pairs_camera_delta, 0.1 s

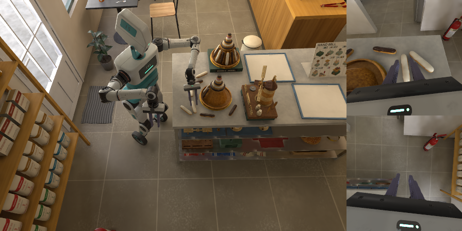R -116 59 1447, 2 73 68, -99 -7 9, 32. L 169 -96 1830, 14 95 28, -99 15 -4, 37. Base. Camera 1565, -4 -53 -85

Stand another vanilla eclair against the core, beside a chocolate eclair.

R: position x=+0 y=+1 z=+0 | L: position x=+0 y=+3 z=+3 rotation rx=-0.5 ry=-0.1 rz=-0.5
